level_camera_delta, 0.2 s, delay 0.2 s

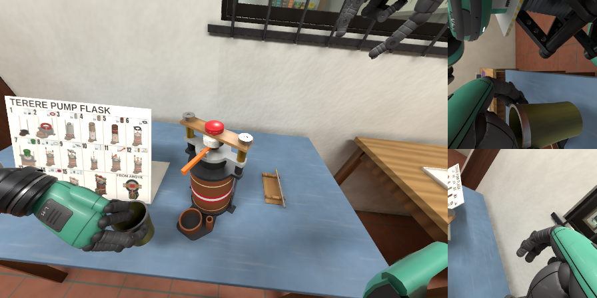R 249 2 337, -28 94 20, -75 -35 56, 55, tips 15 12 124, 24 81 125, 6 82 125, -10 40 66, -21 39 60. L -167 322 142, 43 76 49, -75 -1 66, 56, tips 15 -10 124, 24 -81 125, 6 -81 125, -10 -42 56, -22 -42 51. Base. Head -19 27. Camera 470, 5 64 77, 100 -8 0

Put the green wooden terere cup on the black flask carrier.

R500500500500500500499t500500500i500500500m500500500r500500500l500500500 L579502511500517500485t501477497i499511499m500512498r500500500l500500500 B500500500
